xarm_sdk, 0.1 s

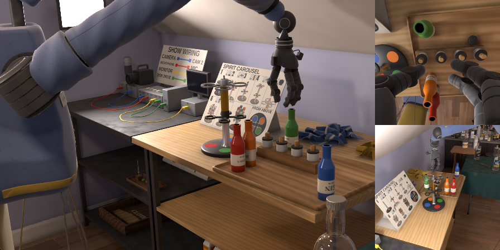R 903 13 230, -1 1 -100, 27 -96 -2, 44, tips 0 -34 177, 15 32 178, -15 32 178. Base. Camera 168 -1652 663, 22 94 -27, 97 -24 -6
arm.set_servo_cartesian([903.5, 13.0, 230.4, -179.0, 0.4, 15.4])
arm.set_gripper_position(244)
arm.move_thumb(0.0, -33.8, 176.7)
arm.move_index(15.2, 32.5, 178.0)
arm.move_middle(-15.2, 32.2, 178.4)
base.move(0.0, 0.0, 0.0)

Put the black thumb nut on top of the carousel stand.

arm.set_servo_cartesian([935.6, -29.2, 184.0, -179.4, 0.3, 22.6])
arm.set_gripper_position(258)
arm.move_thumb(0.0, -34.7, 176.7)
arm.move_index(15.2, 33.3, 178.0)
arm.move_middle(-15.2, 33.1, 178.4)
base.move(0.0, -0.1, 0.0)
